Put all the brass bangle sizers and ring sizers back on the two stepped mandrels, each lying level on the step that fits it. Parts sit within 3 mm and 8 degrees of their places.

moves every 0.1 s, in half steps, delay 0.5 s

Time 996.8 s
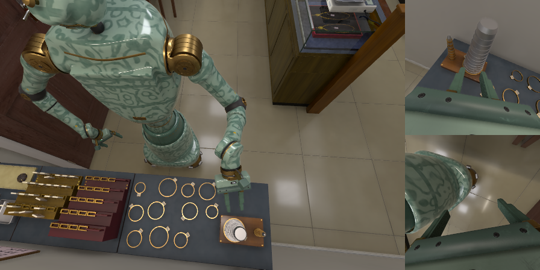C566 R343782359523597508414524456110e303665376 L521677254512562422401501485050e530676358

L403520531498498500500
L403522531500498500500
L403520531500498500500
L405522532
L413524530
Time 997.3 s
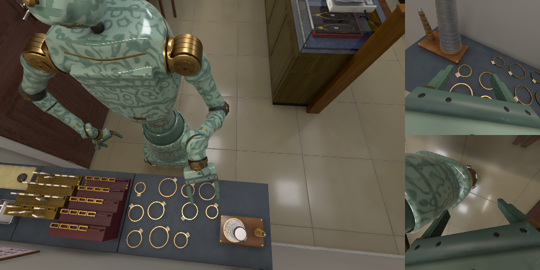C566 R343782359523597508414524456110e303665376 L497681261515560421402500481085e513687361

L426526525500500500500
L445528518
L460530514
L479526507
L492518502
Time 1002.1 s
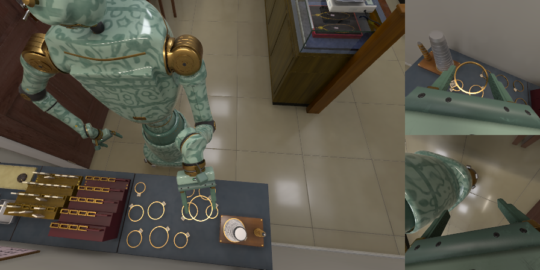C566 R343782359523597508414524456110e303665376 L496658251512559420401500486076e498685337

L547510474
L529512482
L516512492
L508508498
hold
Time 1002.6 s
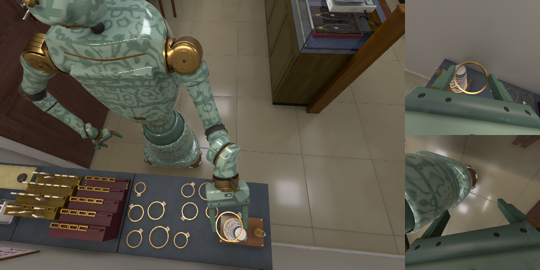C566 R343782359523597508414524456110e303665376 L517649239508559420401500490076e510675326

hold
hold
hold
L496514501
L494534501
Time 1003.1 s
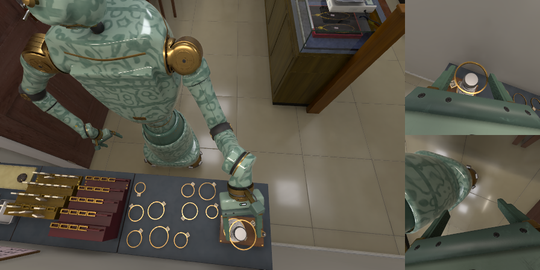C566 R343782359523597508414524456110e303665376 L525652234508559420400500490076e514674327

L496564501e491528537
L498586500e488534550
L500594502
L500590502e516518556
L500580502e529508550
L500566502e533500541
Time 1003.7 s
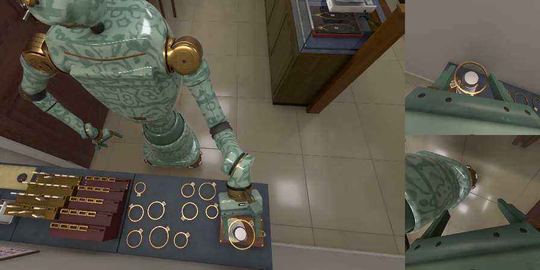C566 R343782359523597508414524456110e303665376 L524655235508559420400500490076e513675329

L499552502e521500528
L499540502
L500530500
L500524500e511498510
L500518502e517494510
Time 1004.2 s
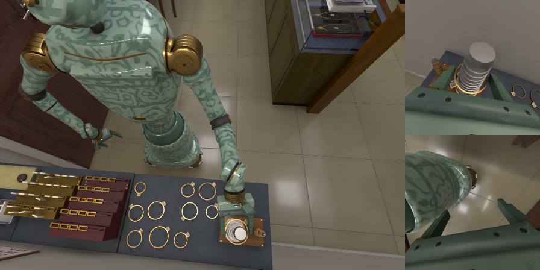C566 R343782359523597508414524456110e303665376 L524679234508559420401500490076e515681342

L500512502e517494508
hold
hold
hold
hold
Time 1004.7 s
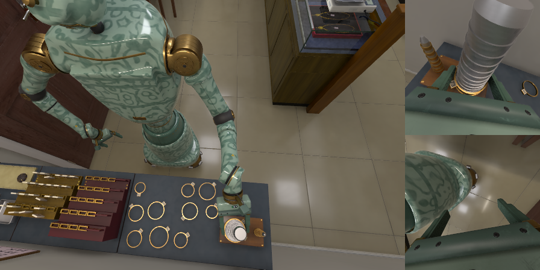C566 R343782359523597508414524456110e303665376 L524690234508559420401501490076e518682347

hold
hold
L500500500500500500510
L500500500500500500508
hold
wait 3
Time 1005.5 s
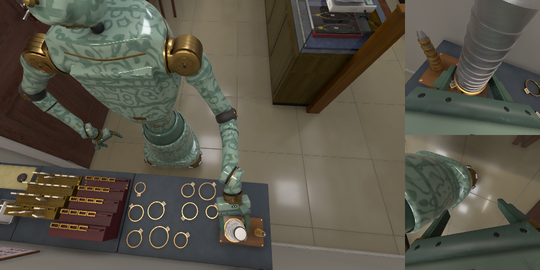C566 R343782359523597508414524456110e303665376 L524691234508559420400500490076e520681348

L498490515
L495480528
L483464546
L465454556
L436454547e477516514
L411462531500502502500e453522493
L396472512e440522474
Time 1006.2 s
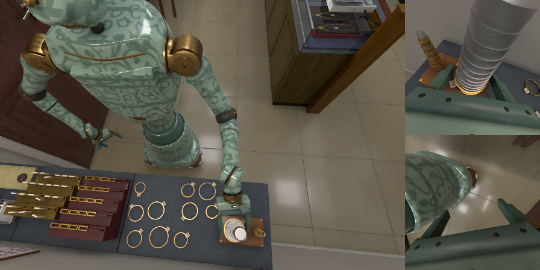C566 R343782359523597508414524456110e303665376 L524691235508559420400500490084e521681349

L392480498502502500500e433518463
L391492484502502500500e429514456
L392504474502502501500e429508456
L397516466504504501500e433502457
L397522460504506501500e440498458
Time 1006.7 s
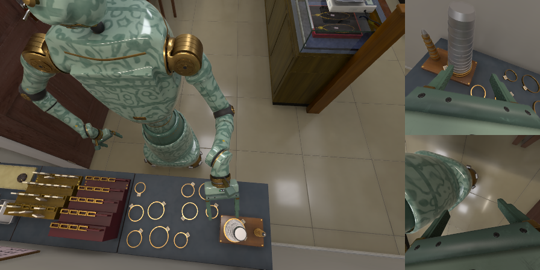C566 R343782359523597508414524456110e303665376 L514681246508559419400500490084e517684354

L402528457504506501500e446494458
L406532454e448490459
L414534456502504501500e456486464
L424536461504506501500e463486468
L443538471
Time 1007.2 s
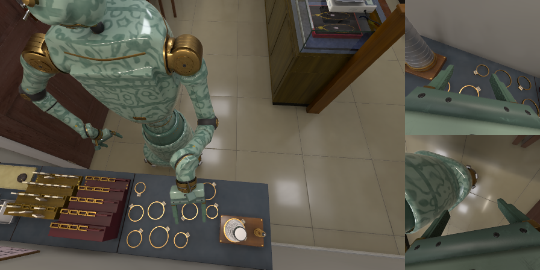C566 R343782359523597508414524456110e303665376 L482680242506561421400500492084e498687343

L462538481
L481530490500502502500
L493522498
L500512500
hold
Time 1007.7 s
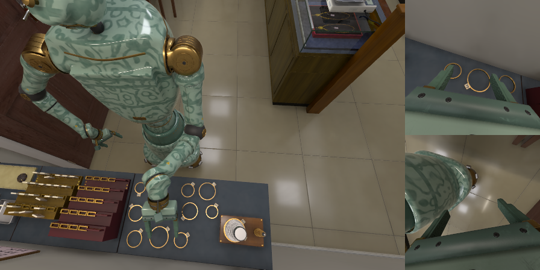C566 R342782359523597508414524456110e303665376 L458688230503564423400500497084e485684332

hold
hold
hold
L500506500
L500514502
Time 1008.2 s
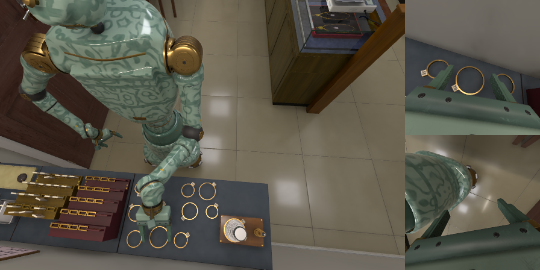C566 R343782359523597508414524456110e303665376 L453696227502564423400500498084e484683330

L500520502
L499520502
L500518500
L500512500
L500506500
hold
L500500500
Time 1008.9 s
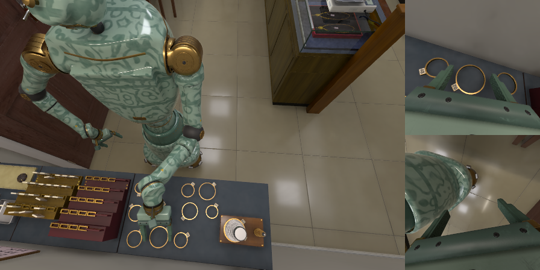C566 R343782359523597508414524456110e303665376 L453698227501564423400500498084e484684331

L500500500500500500494
hold
L500500502500500500494
hold
L500500500500500500494
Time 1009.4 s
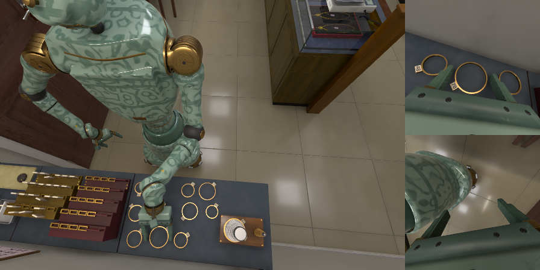C566 R343782359523597508414524456110e303665376 L452701227501564423400500498084e485684331

hold
hold
hold
L502486501
L507470502
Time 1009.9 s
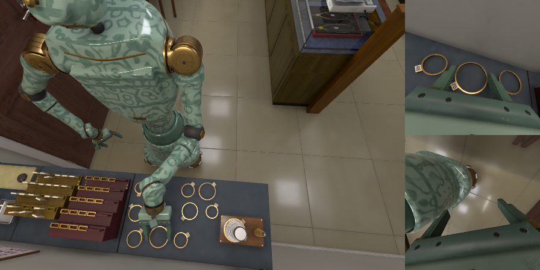C566 R343782359523597508414524456110e303665376 L452701227501564423400500498073e485684332

L523448502
L544434503500498500500
L561426505500496500500e511496495
L570426507e513496495
L574430508500498498500
L576430507500498498500
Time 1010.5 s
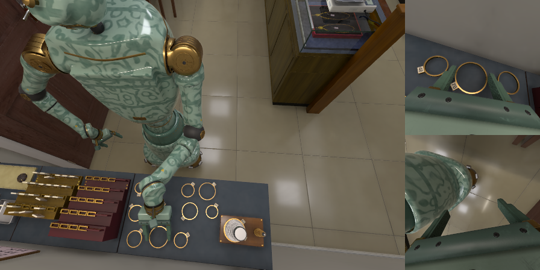C566 R343782359523597508414524456110e303665376 L453699227501564423400500498073e485684331

L578430505500496500500
L578432505
L578434507e517482477
L579432509500496498500
L581434508
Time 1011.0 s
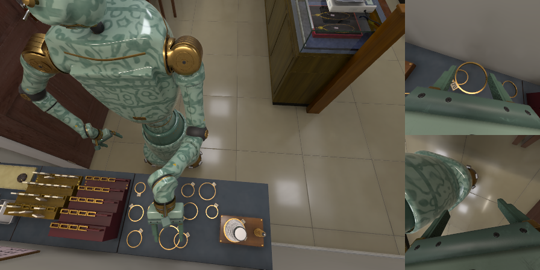C566 R343782359523597508414524456110e303665376 L469680229503564423400500496073e489683329

L582438508500496500500
L584446507500496500500e527474475
L587454509500496500500e528476480
L584474507500496500500e535484493
L580494506e541492506
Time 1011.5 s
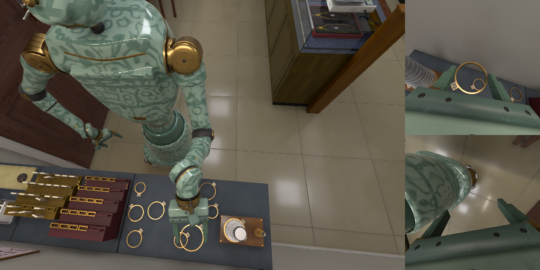C566 R343782359523597508414524456110e303665376 L490662231504564423400500494073e495678324

L566508506e535500516
L549512506500498498500
L532512504
L517510504
L507506502
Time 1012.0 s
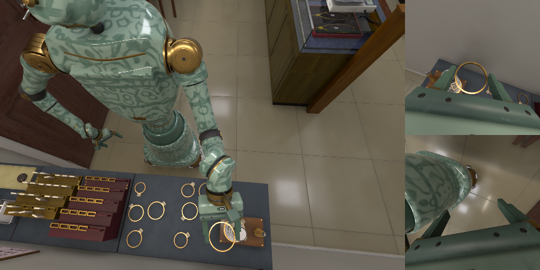C566 R343782359523597508414524456110e303665376 L512649233507564424400500491073e504672319

L502500500
L500498500
hold
hold
L500514498
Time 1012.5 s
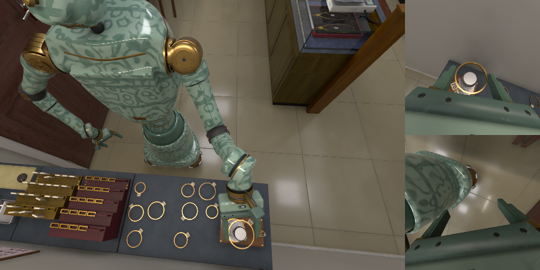C566 R343782359523597508414524456110e303665376 L524652235508564424401500490073e510672323

L499532496
L500558498e496526532
L500580500e493532545
L500588502e494532549
L500582502e497528546
L500572502e499520537
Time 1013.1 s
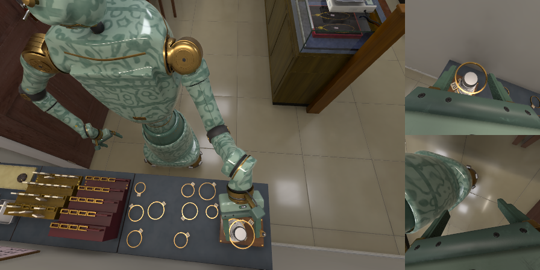C566 R343782359523597508414524456110e303665376 L524653234508564424401500490073e511673323

L500558502e513510534
L499546502e524504529
L499536502e518502522
L500528500e514500515
L500522500e514498513
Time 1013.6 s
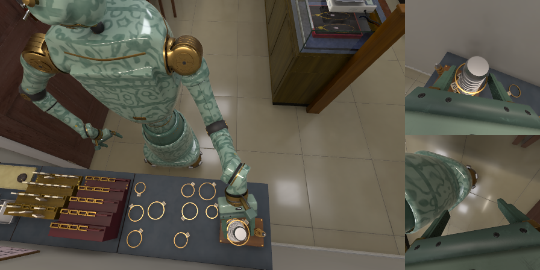C566 R343782359523597508414524456110e303665376 L524671234508564424401500490073e509680334

L500516502e515498511
L500512500e517496508
L500506500
L500502500
hold
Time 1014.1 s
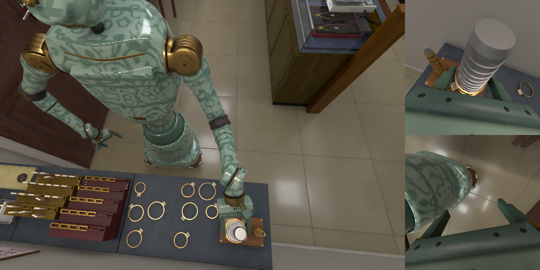C566 R343782359523597508414524456110e303665376 L524685234508564424401500490073e513682341

hold
hold
L500500500500500500510
L500500500500500500508
hold
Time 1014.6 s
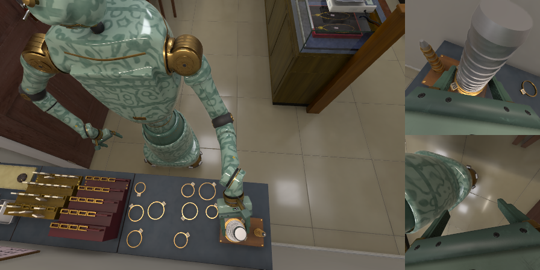C566 R343782359523597508414524456110e303665376 L524688234508564423401500490073e516681343

hold
hold
hold
L499492513
L495486528500502500500
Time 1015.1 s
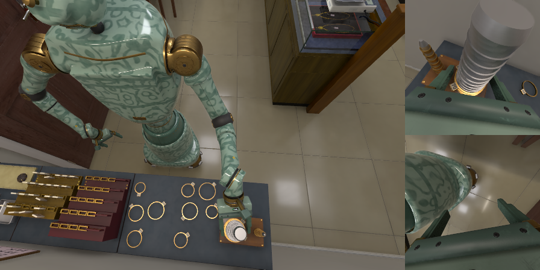C566 R343782359523597508414524456110e303665376 L524688234508564424401500490082e516681343

L484482551500508500500
L471480571500516500500e512510557
L454492580500524502500e513510569
L442504579500532502500e517504574
L434512574500536500500e519498574
L435514570500536500500e532486570
L440518565500534500500e552470567
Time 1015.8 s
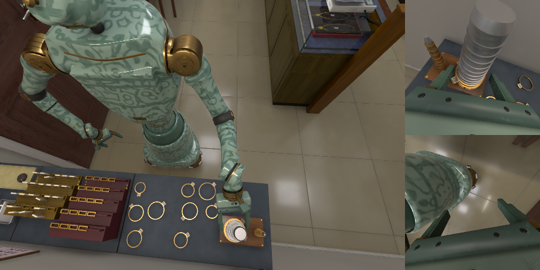C566 R343782359523597508414524456110e303665376 L523686240506564423400500492081e518682348

L447522559500530500500e560458557
L459528543500522502500e550462543
L474534529502514501500e534470528
L487528514502508501500e522480515
L495518505500504500500e514486507
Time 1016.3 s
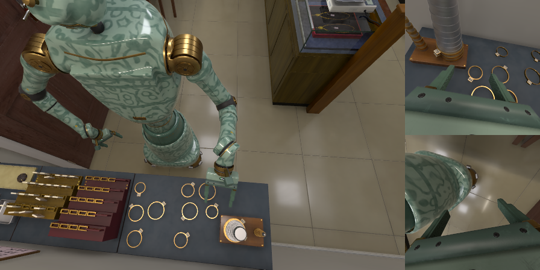C566 R343782359523597508414524456110e303665376 L509687258488564424401500516081e522682367

L499510502e509494502
hold
hold
hold
hold
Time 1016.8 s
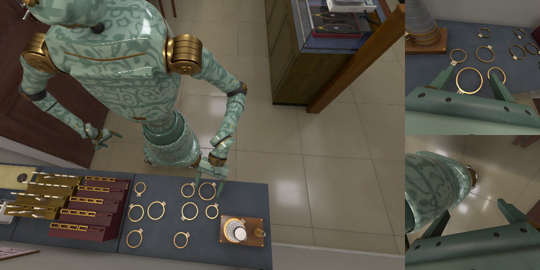C566 R343782359523597508414524456110e303665376 L498694270472564429407500536081e533674377

L501508498e502496500
L501516498e506492500
L501520498e508492500
L502520500e508494500
L502518500e510492499
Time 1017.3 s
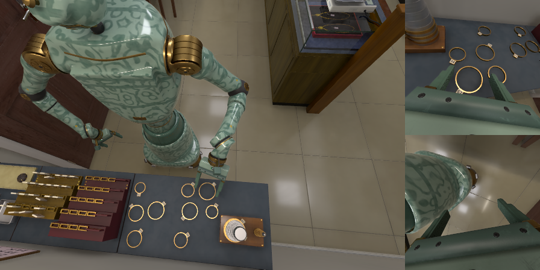C566 R343782359523597508414524456110e303665376 L498696270472564429407500537081e534673378

L500514500e510490499
Le512488497
L500502502
Le508494498
L500500500
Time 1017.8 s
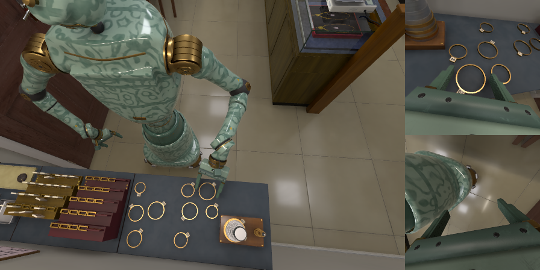C566 R343782359523597508414524456110e303665376 L499700269472564429407500537081e536672378

hold
L500500500500500500494
hold
hold
L500498500500500500494
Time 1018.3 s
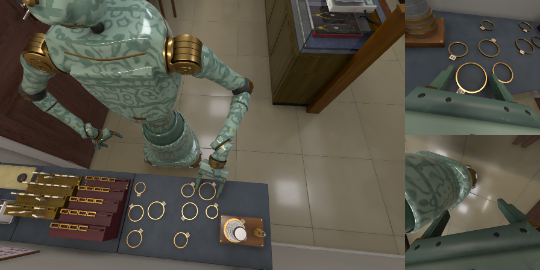C566 R343782359523597508414524456110e303665376 L499702269472564429407500537081e538670377

hold
L500498500500500500494
hold
hold
hold
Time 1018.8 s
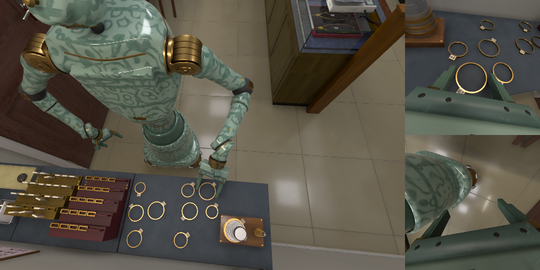C566 R343782359523597508414524456110e303665376 L499702269472564429407500537070e539670377

hold
L500486500e516484496
L502468500500498500500e528470489
L508442490500494500500
L514420480500490500500
L519408470500486500500
L524406465500484502500e522472449
L527404462500484500500e523468445
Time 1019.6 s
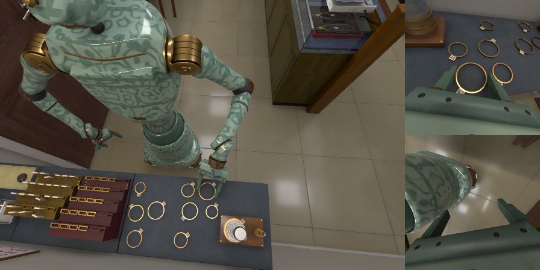C566 R343782359523597508414524456110e303665376 L499700269472564429407500537069e540668376

L527406460500484500500e524458440
L530406457500484500500e521452437
L533410452500482500500e515454436
L540420446500478500500e506460433
L544430439498474500500e495470433
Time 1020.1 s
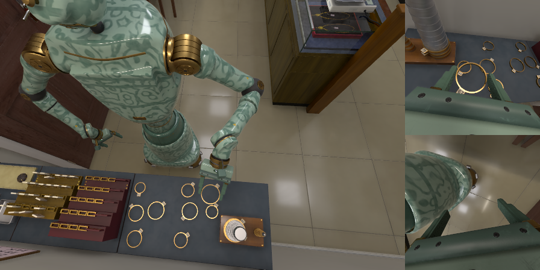C566 R343782359523597508414524456110e303665376 L503680263479564426404500527069e547660367

L547450434498474499500e481490435
L547474434498474499500e473506441
L540496445500480500500e477512458
L528510458500488500500e480512472
L518514475e489512488
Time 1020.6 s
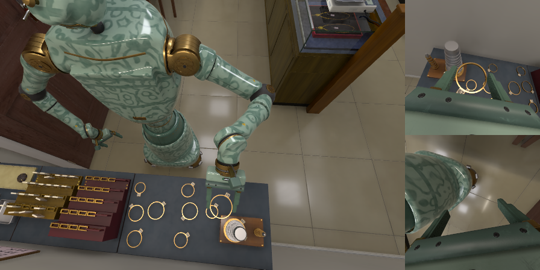C566 R343782359523597508414524456110e303665376 L512656251492565424401500510069e552648350

L510514489
L503508497
hold
hold
hold
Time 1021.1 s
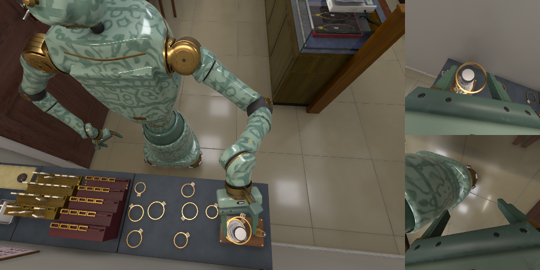C566 R343782359523597508414524456110e303665376 L523650236507565424400500490069e547648336

hold
L500512500
L500530498
L500554498
L500574500
L500580502e487536524
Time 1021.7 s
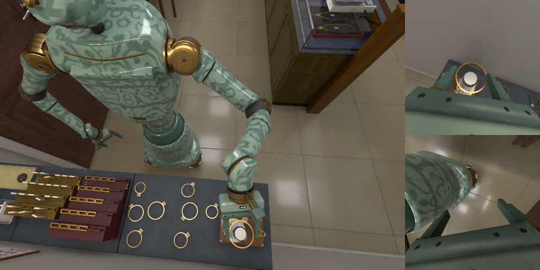C566 R343782359523597508414524456110e303665376 L524652234508564424400500490069e546649336

L500576502
L500564500
L500552500
L499540502
L499532502
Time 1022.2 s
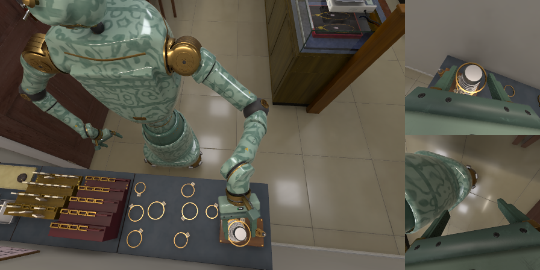C566 R343782359523597508414524456110e303665376 L524665234507564424400500490069e545653339

L500524502
L500522500
L500518500
L500512500
hold
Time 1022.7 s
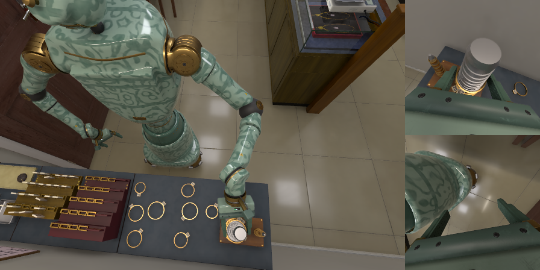C566 R343782359523597508414524456110e303665376 L524680234507564424400500490069e542660343

hold
hold
hold
hold
L500500500500500500510
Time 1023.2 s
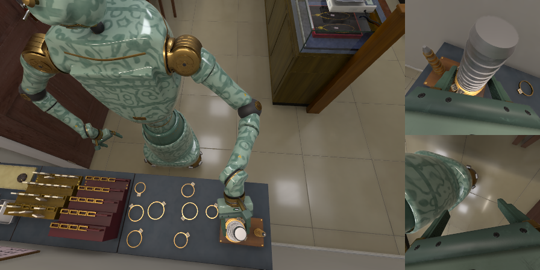C566 R343782359523597508414524456110e303665376 L524685234508564424400500490069e541662344

L500500500500500500508
hold
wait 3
L500494515
L495490530e510500524
L484484550500502500500e516496537
